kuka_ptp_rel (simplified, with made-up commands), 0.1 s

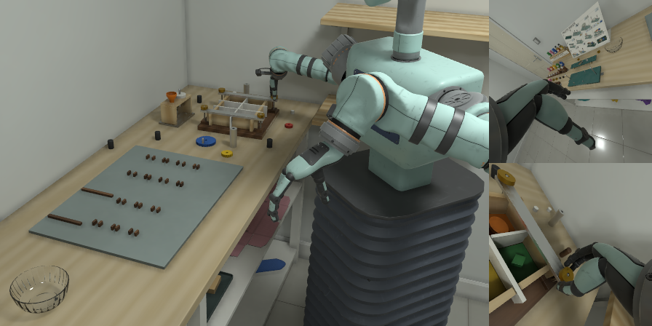R joints -44 39 60 90 57 -94 92, -54 -762 86, -1 2 -100, -44 -90 -1, 29, tips 11 19 104, 20 60 105, 5 60 105. L joints 72 88 -44 113 108 -93 73, 484 315 361, 0 0 -100, -100 0 0, 81, tips 13 10 103, 18 -89 104, 3 -90 105. Torso joints 294. Base. Camera 876 921 828, -38 -79 -48, -91 42 2

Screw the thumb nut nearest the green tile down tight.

R: PTP_REL {A1 -0.56, A2 -0.64, A3 0.06, A4 0.55, A5 -0.19, A6 2.43, A7 -3.23}
R: GRIP(29.9)
L: PTP_REL {A1 0.03, A2 -0.07, A3 -0.03, A4 -0.06, A5 -0.02, A6 -0.04, A7 0.00}
